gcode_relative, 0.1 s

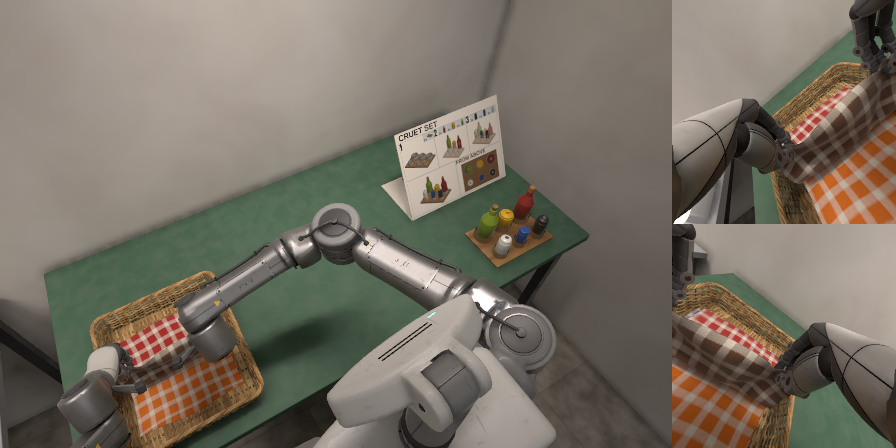R 574 226 136, 15 0 -99, 99 1 15, 0, tips 18 46 133, 25 62 136, 7 61 135, -11 56 131. L 570 427 135, 15 -1 -99, -98 12 -15, 0, tips 18 -46 133, 25 -60 136, 7 -59 135, -11 -54 132. Base. Camera -24 173 1165, 55 -30 -78, -50 -87 -1

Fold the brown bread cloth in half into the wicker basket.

T1 G91 G1 X4.7 Y-0.2 Z-1.1 A-0.1 B-0.6 C-0.5 S0.0
T2 G91 G1 X4.4 Y0.3 Z0.1
